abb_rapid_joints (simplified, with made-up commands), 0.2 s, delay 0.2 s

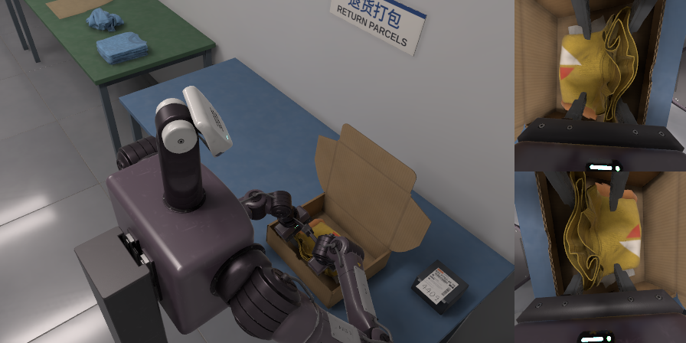R joints 40 34 -68 95 -47 -46 25, 498 -51 879, 39 20 -90, 92 -3 39, 50. L joints -1 2 -15 98 -24 -69 -54, 502 63 879, 38 -22 -90, -92 2 -39, 50. Torso joints 849. Base. Camera -192 -499 2042, 46 54 -70, 78 -62 4
T_ROB_R: MoveAbsJ [40.2,33.6,-68.2,95.1,-47.3,-45.7,25.3], v10, fine, tool0;
T_ROB_R: g_MoveTo 50.2;
T_ROB_L: MoveAbsJ [-0.6,2.5,-15.4,97.7,-23.7,-69.3,-53.8], v10, fine, tool0;
T_ROB_L: g_MoveTo 50.1;
Set_torso [848.9];
Set_base [0.0,0.0,0.0];

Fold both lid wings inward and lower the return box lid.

T_ROB_R: MoveAbsJ [39.7,35.2,-67.6,100.5,-49.1,-49.2,27.9], v150, fine, tool0;
T_ROB_L: MoveAbsJ [-3.4,3.8,-16.1,103.5,-23.5,-70.2,-53.0], v150, fine, tool0;
Set_base [0.0,0.2,0.0];
